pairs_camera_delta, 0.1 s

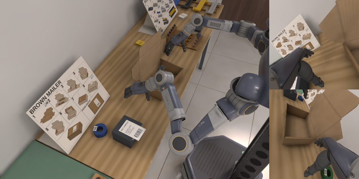R 270 -242 1511, 2 67 74, -96 22 -18, 96, tips 15 -12 123, 21 106 124, 4 106 126, -13 107 122, -27 103 103. L 18 36 1249, -7 62 78, 95 27 -13, 96, tips 15 12 123, 21 -106 124, 4 -106 125, -13 -107 122, -28 -105 102. Base. Camera 1063, -2 -67 -74

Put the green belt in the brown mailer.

R: position x=-7 y=-28 z=+21 rotation rx=+0.2 ry=+9.8 rz=+10.7 thumb thumb_x=+0 thumb_y=+0 thumb_z=+1 middle middle_x=+0 middle_y=+0 middle_z=+0 ring ring_x=+0 ring_y=+0 ring_z=+0 little little_x=+0 little_y=+2 little_z=-1 | L: position x=-51 y=+32 z=-27 rotation rx=-0.6 ry=-3.6 rz=-4.8 thumb thumb_x=+0 thumb_y=+0 thumb_z=+1 index index_x=+0 index_y=+0 index_z=+0 middle middle_x=+0 middle_y=+0 middle_z=+1 little little_x=+0 little_y=+0 little_z=+0 | base forward=+0 left=+0 turn_left=+0.0
